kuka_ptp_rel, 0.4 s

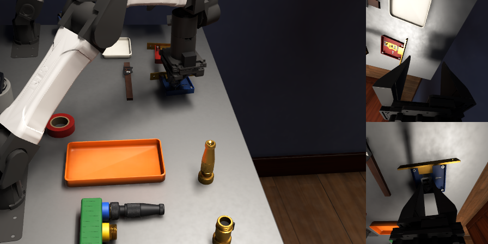R joints 37 49 56 75 91 118, 433 24 876, 1 -1 -100, 99 15 1, 23. L joints 0 24 77 79 89 4, 398 293 962, 0 -2 -100, -6 100 -2, 75. Camera 222 -906 1489, 20 76 -62, 98 -20 7

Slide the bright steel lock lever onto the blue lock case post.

R: PTP_REL {A1 0.00, A2 0.36, A3 -0.14, A4 0.00, A5 0.00, A6 0.00}
R: GRIP(21.6)
